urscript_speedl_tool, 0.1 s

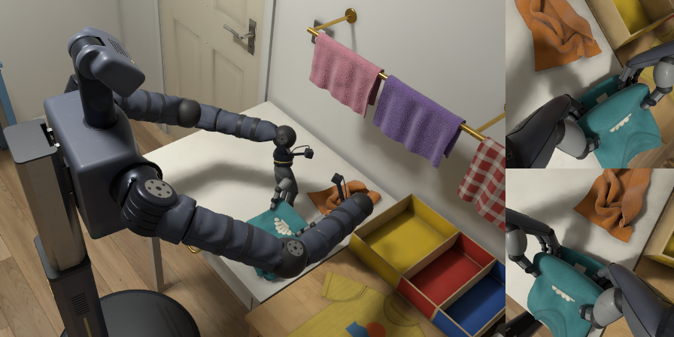R 213 1218 1003, -85 50 -15, 37 78 50, 31, tips 15 24 124, 21 70 125, 4 69 125, -12 66 121, -28 69 109. L 145 1219 1101, -43 50 -75, -60 -78 -18, 27, tips 15 -25 124, 21 -66 125, 4 -68 125, -13 -65 121, -29 -67 110. Base. Camera 2095, 4 69 72, 100 -6 0

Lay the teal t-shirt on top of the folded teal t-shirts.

speedl(in_tool([0.001, -0.002, -0.007, 0.00, 0.00, 0.00]), a=5) # right
rq_move(164) # right
set_thumb([0.003, 0.010, 0.001]) # right
set_index([0.000, 0.000, 0.000]) # right
set_middle([0.000, 0.000, 0.000]) # right
set_ring([-0.001, 0.022, 0.001]) # right
set_little([0.000, 0.000, 0.000]) # right
speedl(in_tool([0.003, 0.005, -0.003, -0.02, 0.04, -0.04]), a=5) # left
rq_move(176) # left
set_thumb([0.007, -0.013, 0.007]) # left
set_index([0.001, 0.021, 0.009]) # left
set_middle([-0.001, 0.011, 0.004]) # left
set_ring([0.002, -0.013, -0.002]) # left
set_little([0.000, 0.000, 0.000]) # left
set_base([0.000, 0.000, 0.00])
